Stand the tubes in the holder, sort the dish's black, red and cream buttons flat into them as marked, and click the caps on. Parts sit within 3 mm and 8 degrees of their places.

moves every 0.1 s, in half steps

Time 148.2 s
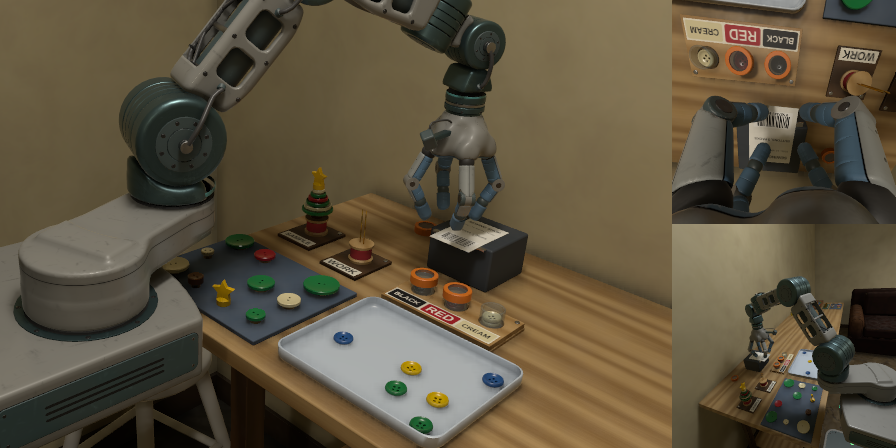C523 R551608525500600500488500599060t500461657i539500657m500540657r461500657e485518499

R494504607500506500500
R494504607500506500500
R495506604502506499500
R496506603502506499500
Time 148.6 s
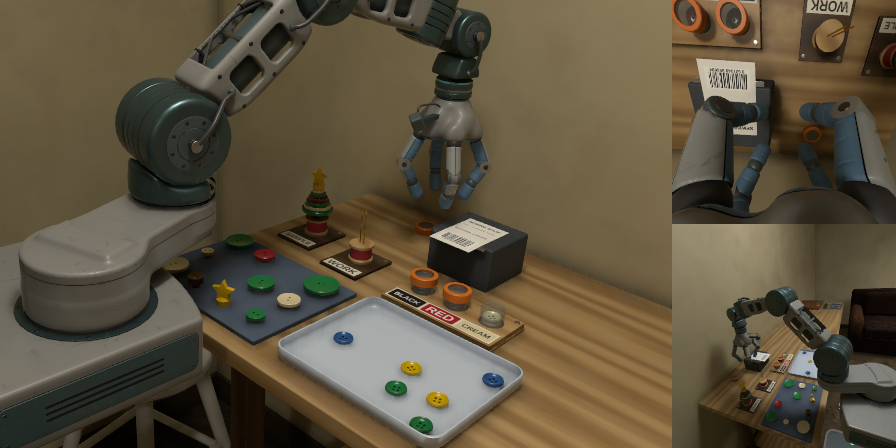C523 R550608547500600500493500600060t500461657i539500657m500540657r461500657e488525510

R496510603502506499500
R496520599500506500500
R496542584500506500500
R500560565502506499500
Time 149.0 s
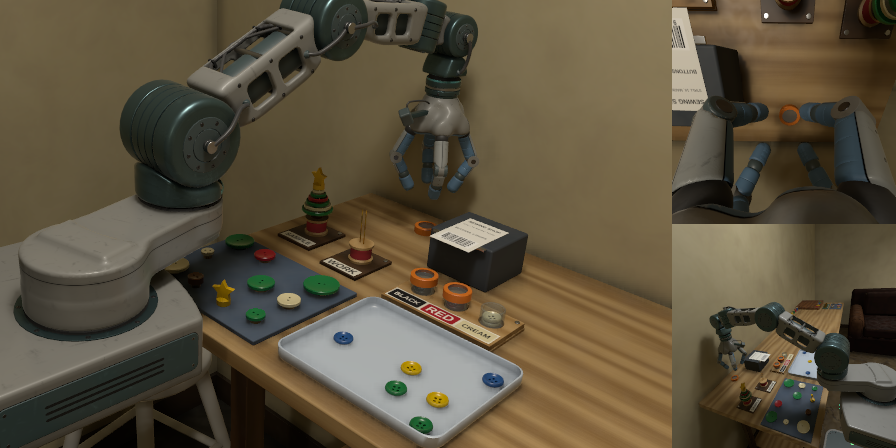C523 R549614566500600499497501600060t500461657i539500657m500540657r461500657e492539522

R504564538503506498500
R502554518
R501532504502502499500
R501514502
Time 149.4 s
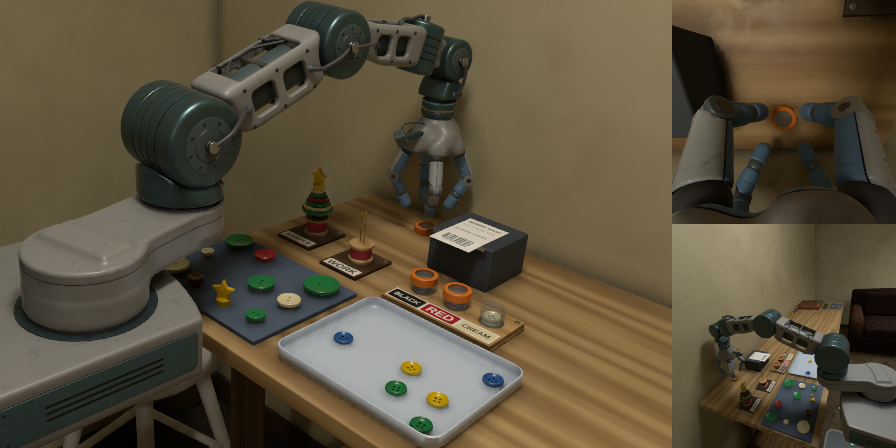C523 R549623569500600500500500600060t500461657i539500657m500540657r461500657e493546524

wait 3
R499502503
hold
R502502503
hold
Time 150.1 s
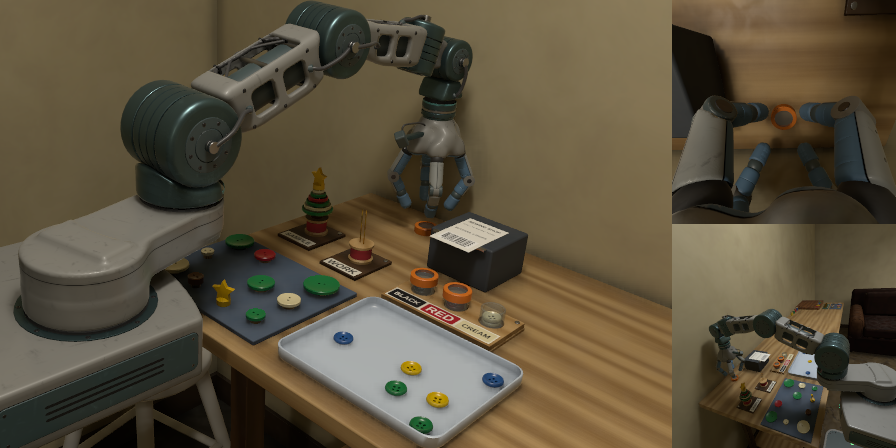C523 R550623569500600500500500600060t500461657i539500657m500540657r461500657e494546524

hold
hold
R501530504t500503500i497500500m500496500r503500500
R502556506t500506498i490500497m500489497r510500497
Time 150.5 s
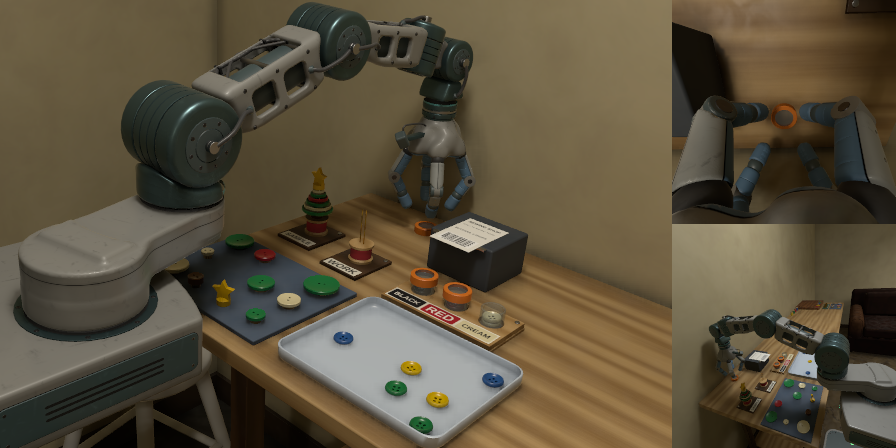C523 R550624569500600500500500600058t500461657i539500657m500539657r461500657e494547524

R501562504t500503500i497500500m500497500r503500500
R499546503t500508498i486500496m500486496r514500496
R500526500t500498501i502500501m500502501r498500501
R501512502t500508498i487500496m500487496r513500496
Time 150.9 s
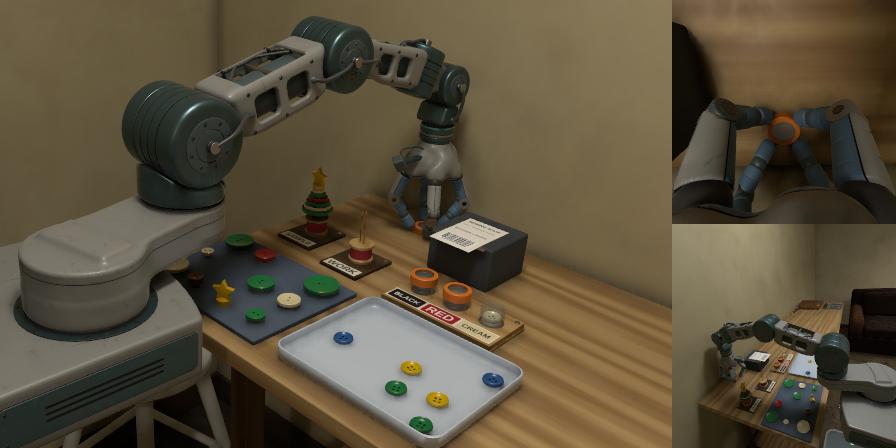C523 R550634569500600500500500600042t500468656i529500655m500529655r471500655e495551525

Rt500496502i508500503m500508503r492500503
Rm500507502
Rt500494502i509500503m500510503r491500503
Rt500498501i504500501m500504501r496500501
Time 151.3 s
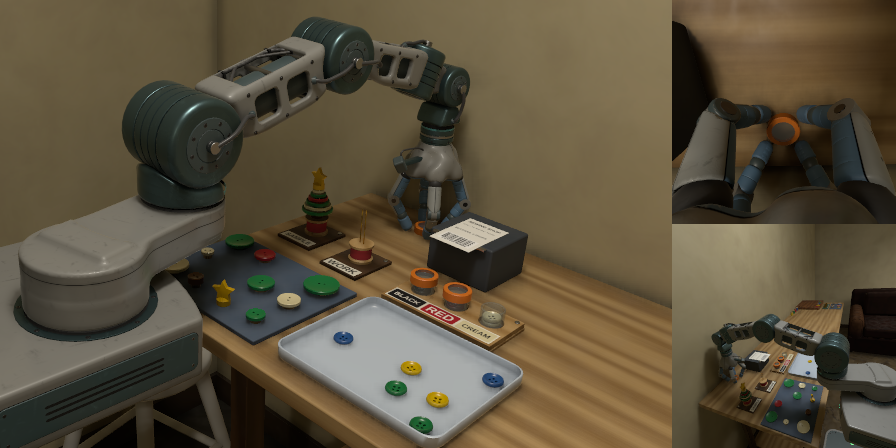C523 R550634569500600500500500600052t500465658i536500658m500535657r464500658e495551525

Rt500505500i495500500m500495500r505500500
hold
Rt500506500i494500500r506500500
Rt500505500i494500500m500495500r506500500
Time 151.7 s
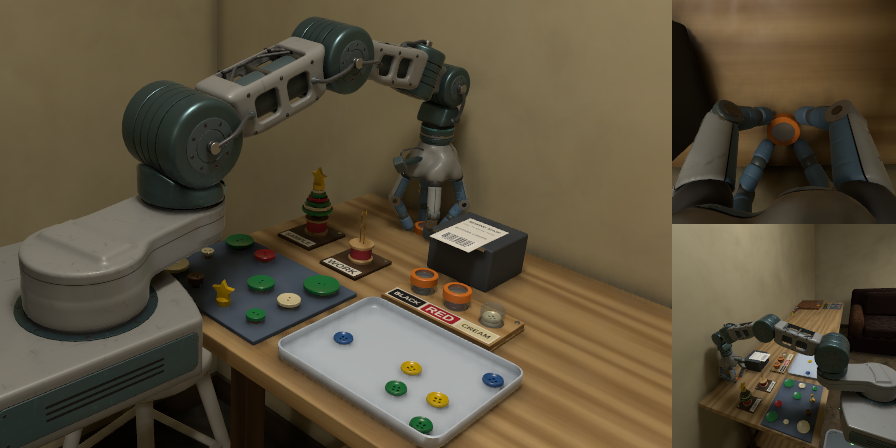C523 R550634569500600500500500600043t500469658i531500658m500531657r468500658e495551525

Rt500505500i494500500m500495500r506500500
Rt500503500i494500500m500498500r506500500
Rt500506497i491500496m500491496r509500496
Rt500517491i474500486m500474487r526500486
Rt500527485i461500475m500461476r539500475
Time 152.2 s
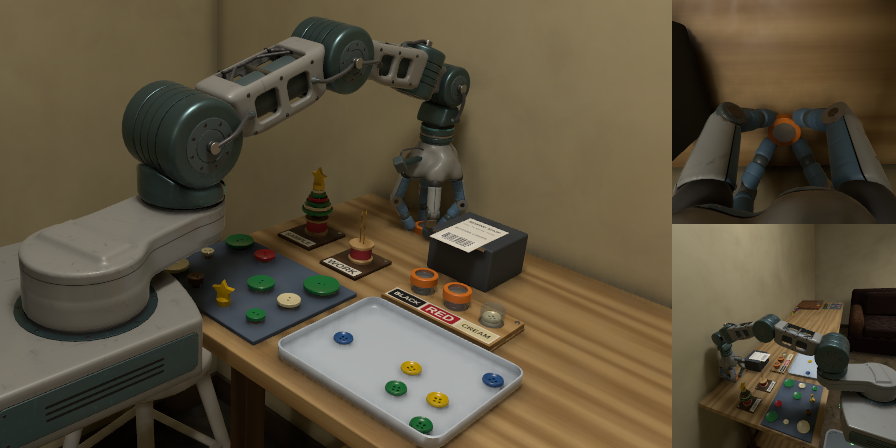C523 R550634569500600500500500600037t500473657i528500658m500529657r472500658e495551525

Rt500528484i458500472m500458473r542500472
hold
Rt500527485
R499488503
R499464503e519484475
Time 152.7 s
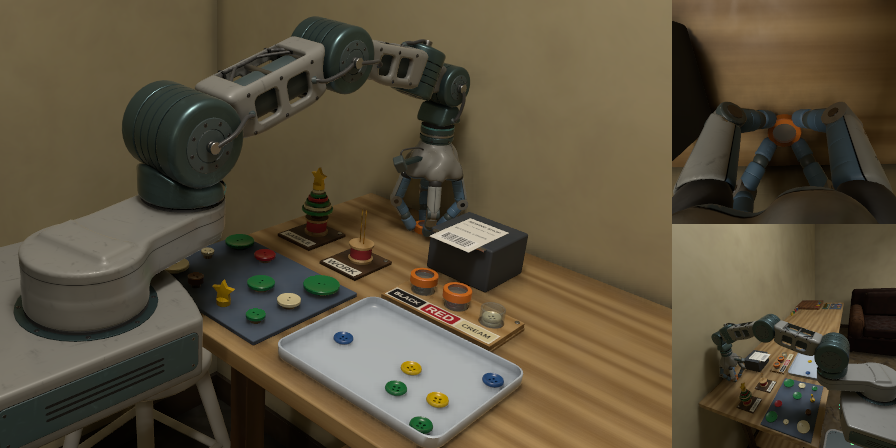C523 R550633569500600500500500600035t500474656i527500657m500528657r473500657e495551525

R498436501e516474473
R497416499
R502408489
R506410470
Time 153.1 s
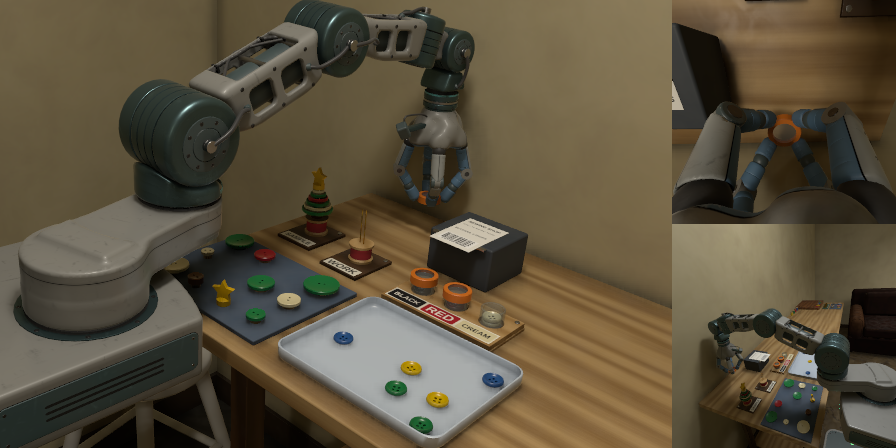C523 R550616568501600501500499600035t500474656i527500657m500528657r473500657e493544524

R510428446
R511452423498498501500
R514476409
R515492404
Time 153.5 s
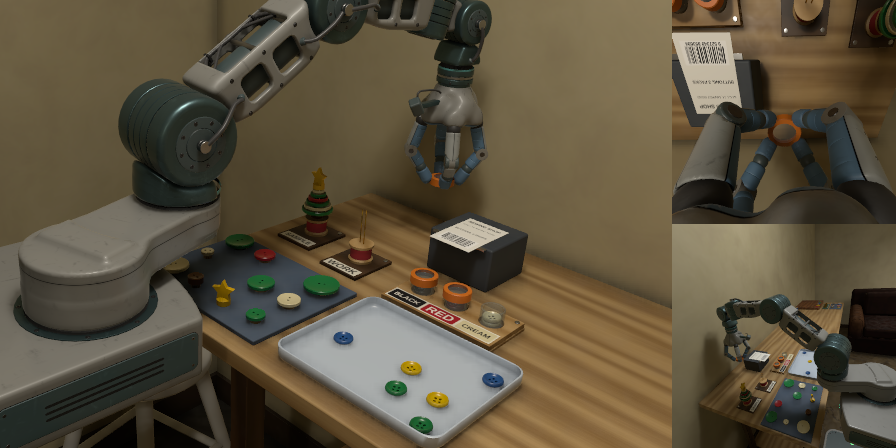C523 R553605553500600500499500600035t500474656i527500657m500528657r473500657e491530515

R514500402
R513502400
R513502400
R514502402e525484433
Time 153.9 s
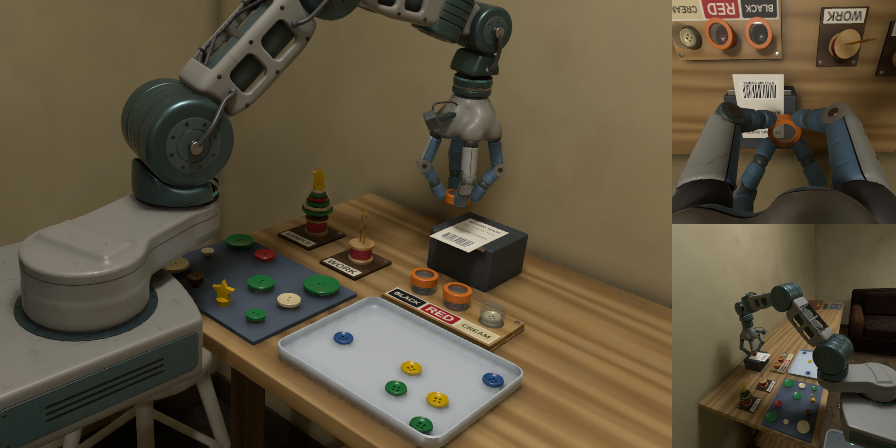C523 R556604532500600500499500600035t500474656i527500657m500528657r473500657e489522503

R516504401e529490435
R514504402e533492435
R516502401500498500500e535496434
R516502401e538498434
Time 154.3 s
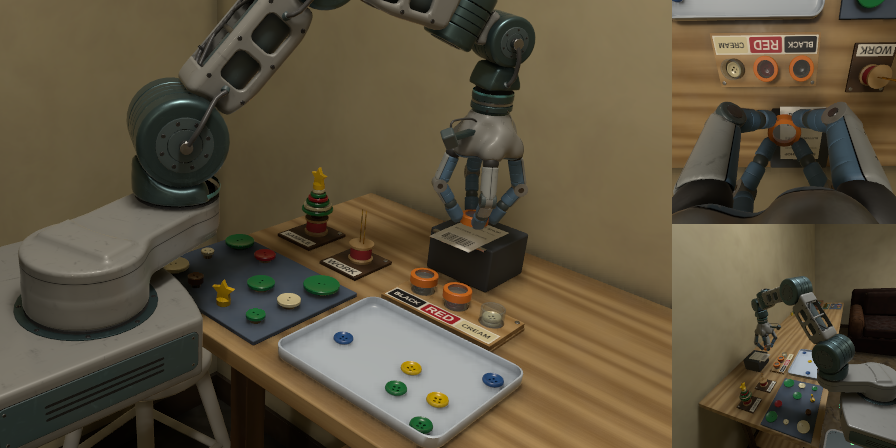C523 R560604510500600501498499600035t500474656i527500657m500528657r473500657e488518494

R512502403e541500435
R512502406t500526486i459501472m500458472r541501472e543502435
R512502417
R509502434
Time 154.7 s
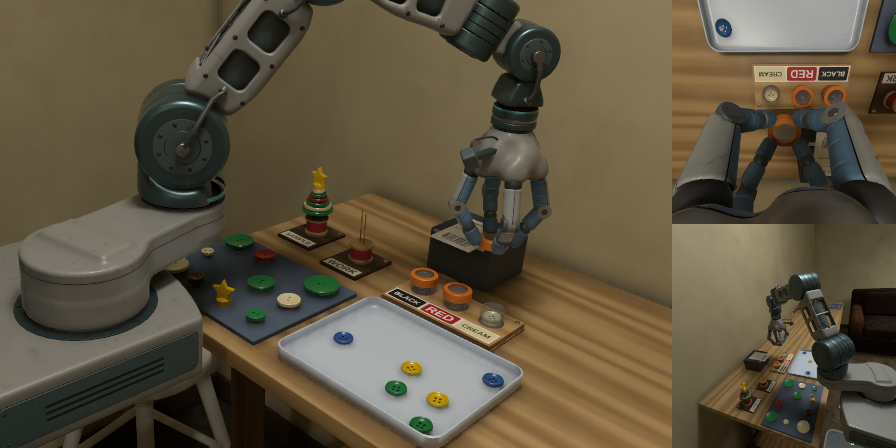C523 R563604490500600501498499600035t500474656i527500657m500528657r473500657e490515485

R504502459
R499502484
hold
hold
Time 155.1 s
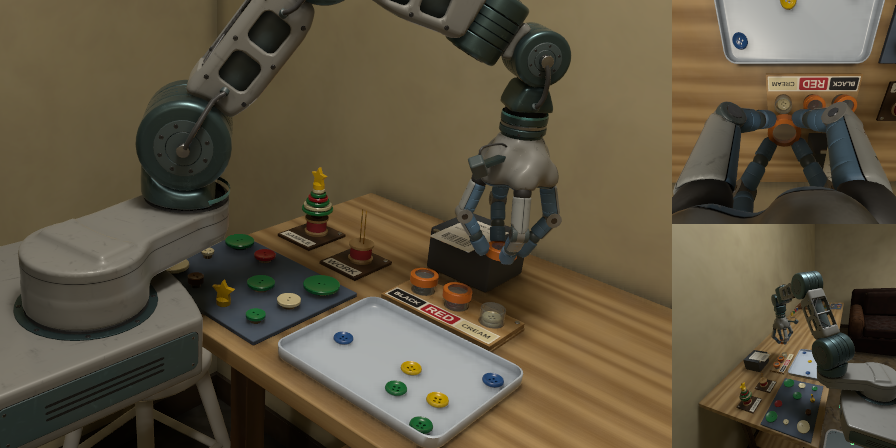C523 R564604484500600501498499600035t500474656i527500657m500528657r473500657e490515483

hold
hold
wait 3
R497526502
R497550502
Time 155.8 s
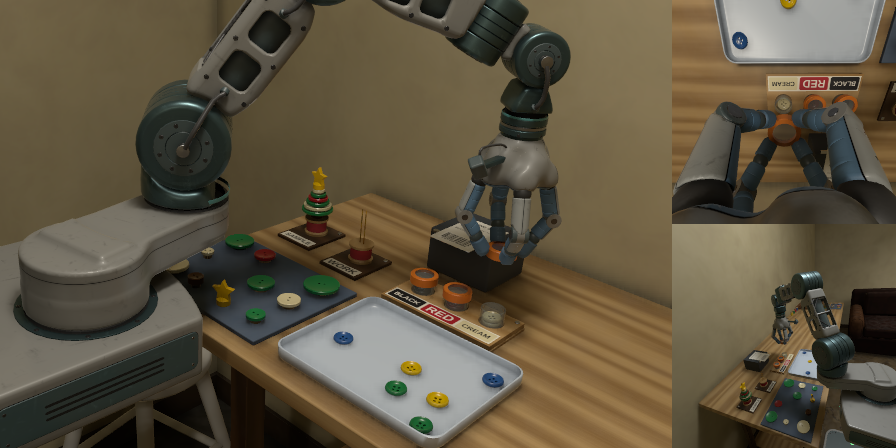C523 R564606484500600500498500600035t500474656i527500657m500528657r473500657e491515483

R498568501
R500574500
R498570501t500526487i459501472r541501472
R497560502i459501472r541501472
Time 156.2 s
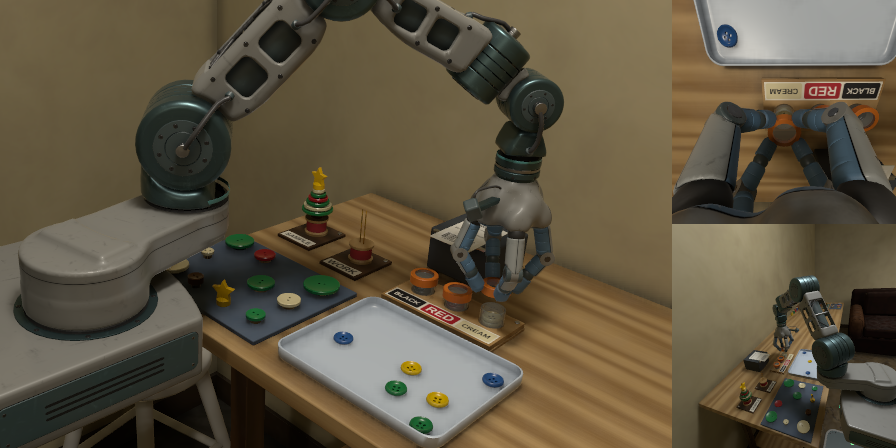C523 R564620484500600500498500600035t500474656i527500657m500528657r473500657e496519483

R497544502i459501472r541501472
R497528502i459501472r541501472
R497516502i459501472r541501472
Ri459501472r541501472
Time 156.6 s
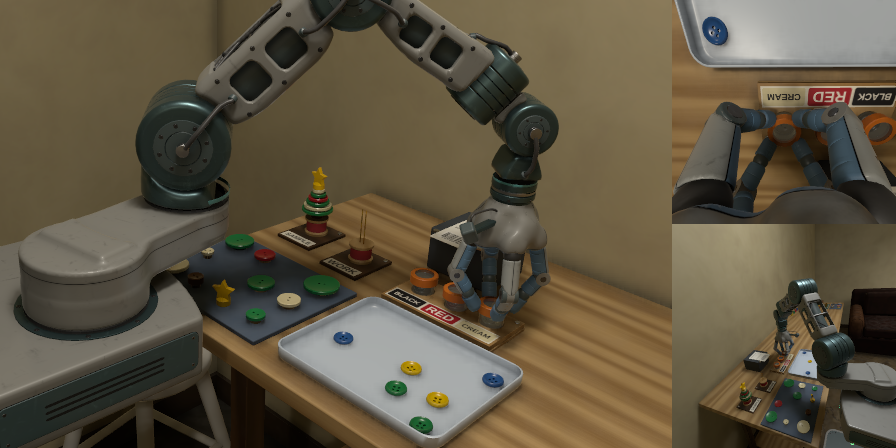C523 R564626484500600501498499600035t500474656i527500657m500528657r473500657e498521483

Ri459501472r541501472
Ri459501472r541501472
Ri459501472r541501472
Ri459502472r541502472
Ri459502472r541502472
Ri459502472r541502472
R498502501i459502472r541502472
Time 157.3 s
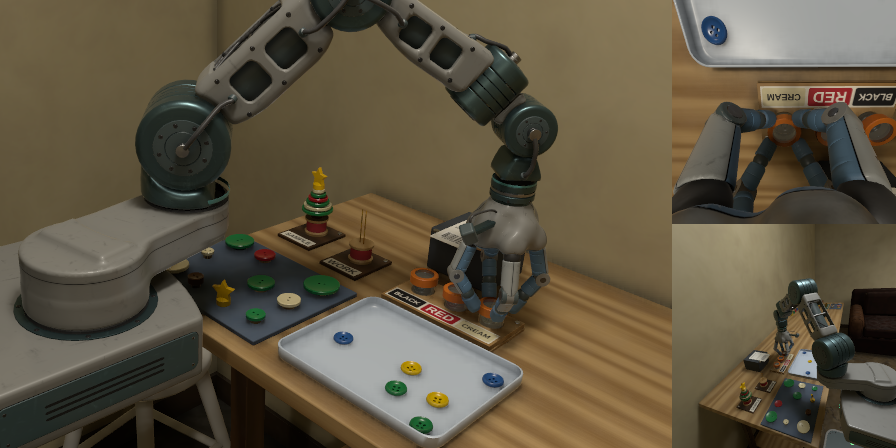C523 R564627484500600501498499600035t500474656i527500657m500528657r473500657e498521483

Ri459502472r541502472
Ri459502472r541502472
Ri459502472r541502472
Rt500525487i459502472r541502472
R497504502i459502472r541502472
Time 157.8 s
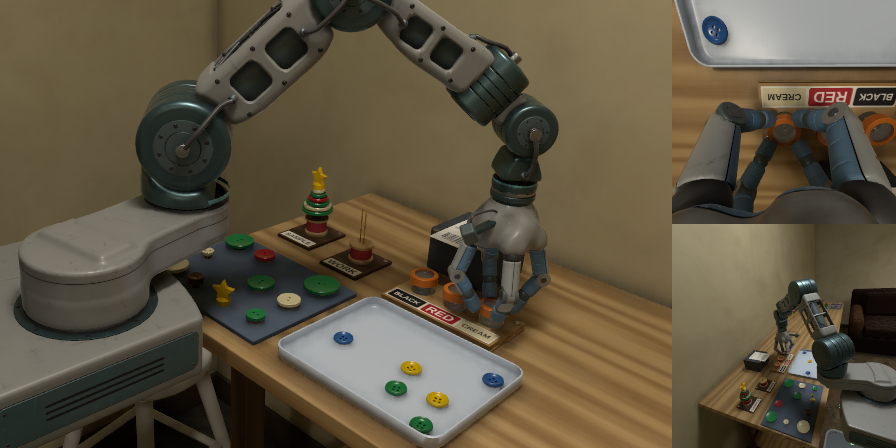C523 R564627484500600501498499600035t500474656i527500657m500528657r473500657e498521483

R497510502i459502472r541502472
R497516502i459502472r541502472
R496518501i459502472r541502472
R496522501498500501500i459502472r541502472
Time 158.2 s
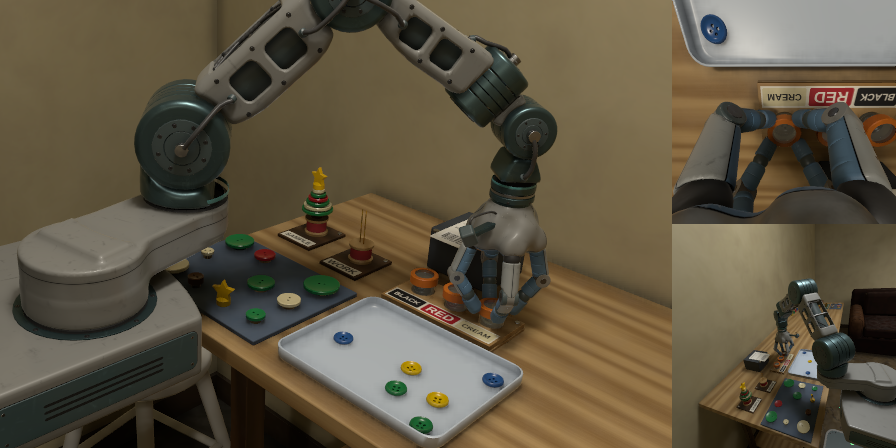C523 R564627484501600501498499600035t500474656i527500657m500528657r473500657e499522483

R496524501i459502472r541502472
R496526501t500527485i459500473m500459474r541500473
hold
R496526501
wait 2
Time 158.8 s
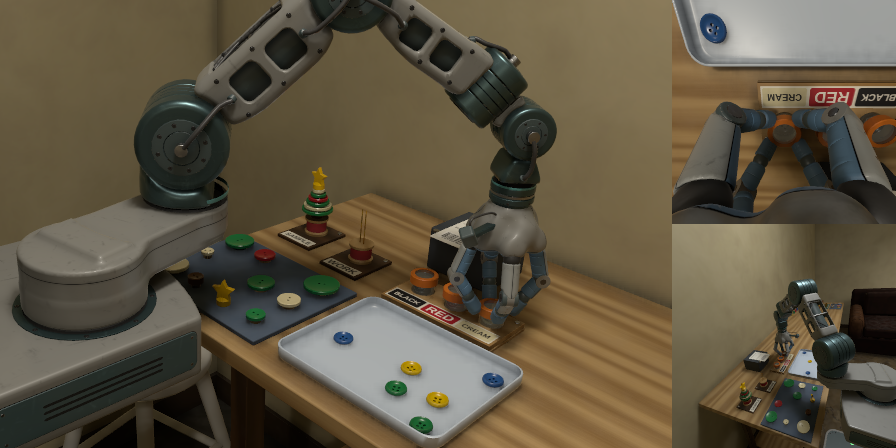C523 R564627484501600501497499600035t500474656i527500657m500528657r473500657e499522483

R496518501t500514493i477500489m500477489r523500489
R496512501t500500501i499500500m500499500r499500500
R496510501t500498500i502500500m500502500r498500500
Rt500496500i504500500m500504500r496500500
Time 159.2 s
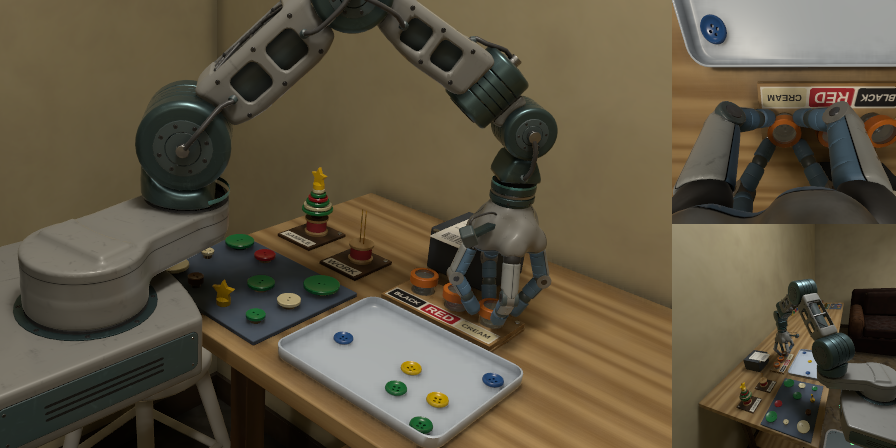C523 R564628484500600500498500600040t500472657i529500657m500530657r470500657e499522483

Rt500490500i511500500m500510500r490500500
R497500502t500489501i511500500m500511500r489500500
R497472502t500492501i508500500m500507500r492500500
R497444502i503500500m500502500r497500500
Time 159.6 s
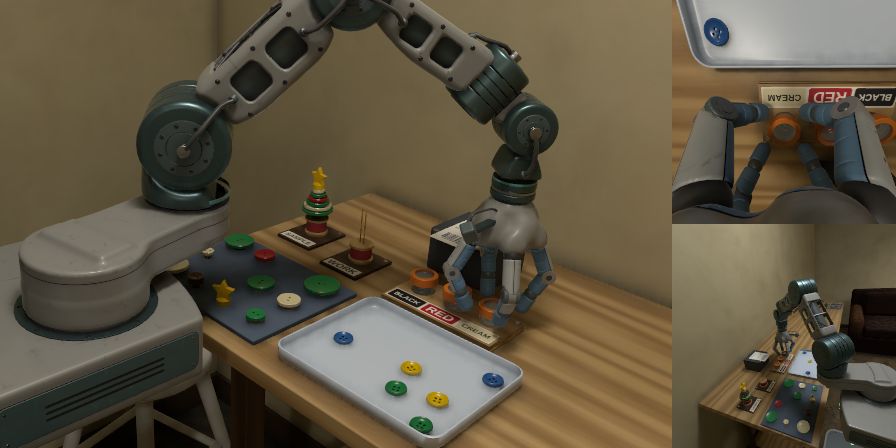C523 R564624484500600500498500600060t500461657i539500657m500540657r460500657e498521483

R494418502
R486404500
R465406494
R442420488
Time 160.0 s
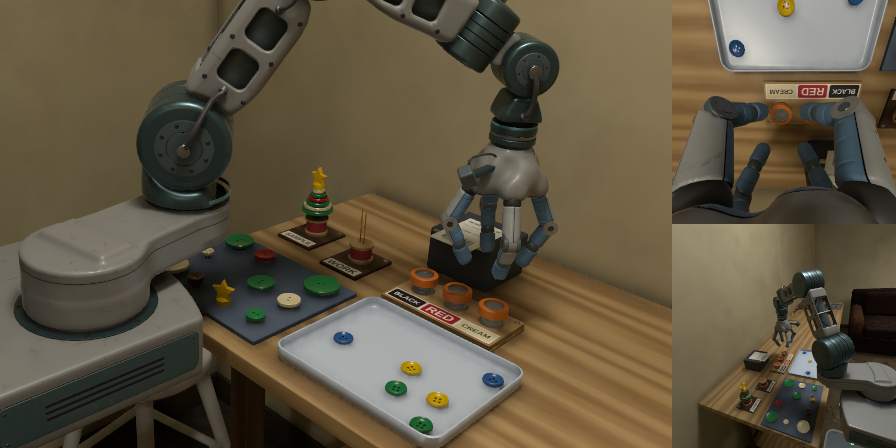C523 R559605482501600500498500600060t500461657i539500657m500540657r460500657e488513482

R420446481
R411472478
R419492482
R436502487
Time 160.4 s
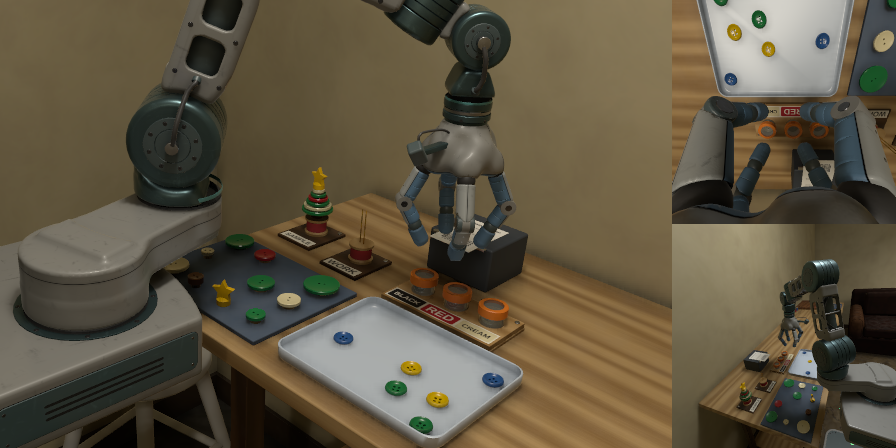C523 R543599478501600500498500600060t500461658i539500657m500540657r460500657e471506481

R464504493
hold
R497504502
hold
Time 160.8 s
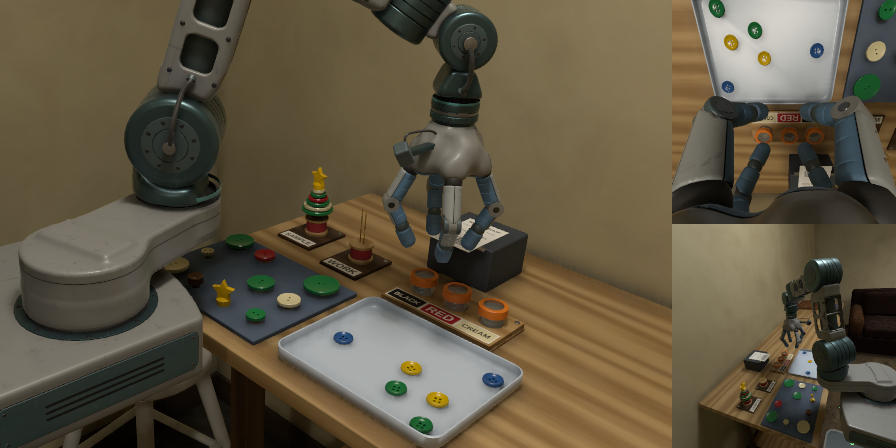C523 R540599477500600500498500600060t500461658i539500657m500540657r460500657e467505481

hold
hold
hold
hold
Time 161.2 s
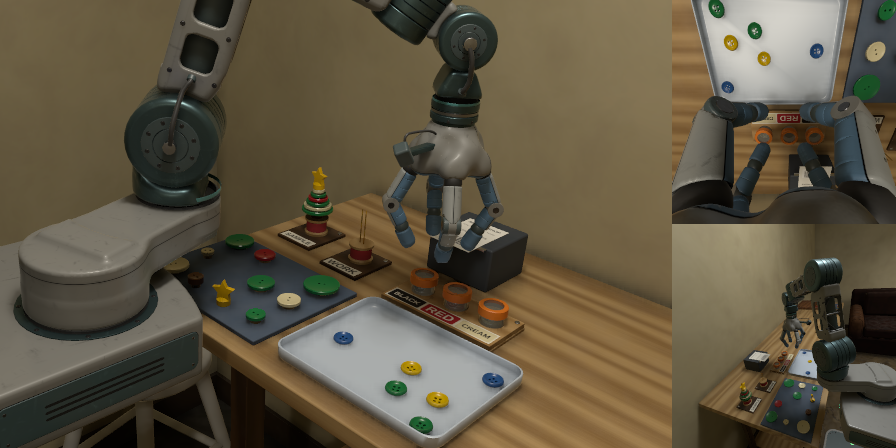C523 R540599477500600500498500600060t500461658i539500657m500540657r460500657e468505481

hold
hold
hold
hold
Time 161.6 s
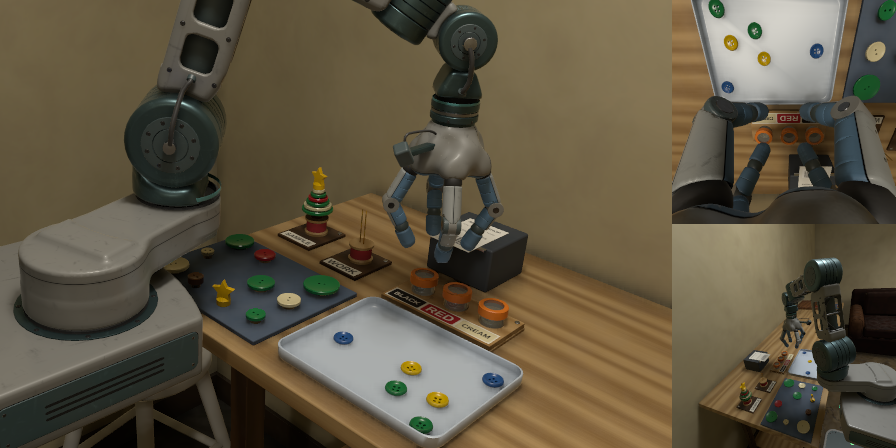C523 R540599477500600500498500600060t500461658i539500657m500540657r460500657e468505481

done
